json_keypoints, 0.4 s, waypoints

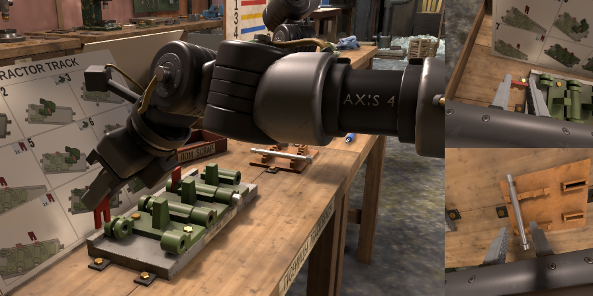R 335 -357 67, 3 8 -100, -38 -92 -9, 36. L 607 93 135, 61 -27 -74, -40 -92 0, 25. Base. Camera 427 618 380, 5 -94 -33, -100 -5 0
{"right": {"points": [330.8, -366.3, 186.6, 345.8, -331.0, 69.4, 324.2, -382.8, 64.6]}, "left": {"points": [533.2, 125.1, 224.4, 597.7, 72.0, 135.4, 615.8, 113.2, 135.3]}, "base": [0.0, 0.0, 0.000]}

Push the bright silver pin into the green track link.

{"right": {"points": [329.1, -363.9, 149.1, 345.1, -327.9, 32.3, 322.5, -379.2, 27.0]}, "left": {"points": [534.0, 125.3, 224.0, 601.3, 79.1, 134.8, 613.4, 106.6, 134.7]}, "base": [0.2, 0.0, 0.000]}
